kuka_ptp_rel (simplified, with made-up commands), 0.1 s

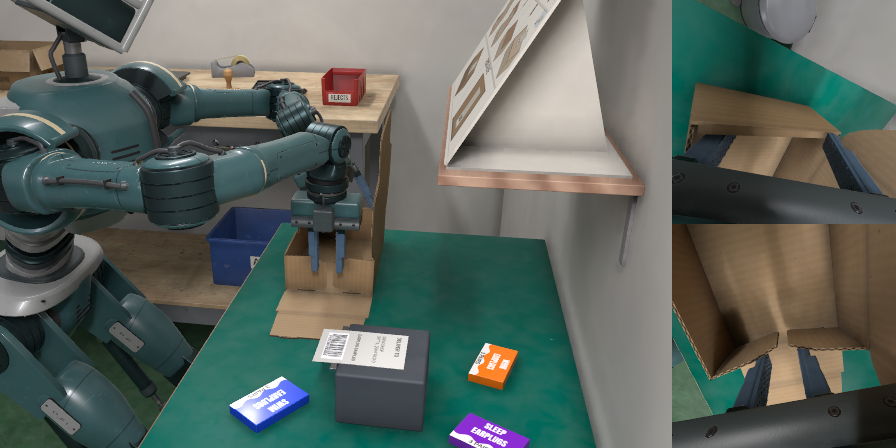R joints 98 27 -97 94 -82 86 -23, 467 -82 59, 0 1 -100, 100 0 0, 30. L joints 81 42 -80 120 59 -88 -6, 475 132 60, 47 -3 -88, 87 15 47, 92. Torso joints 268. Base. Camera 629 -1094 568, -13 91 -39, 99 14 -1

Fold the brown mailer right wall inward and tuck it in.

R: PTP_REL {A1 0.03, A2 0.79, A3 -0.04, A4 0.32, A5 -0.09, A6 0.12, A7 -0.42}
R: GRIP(30.1)
L: GRIP(89.8)
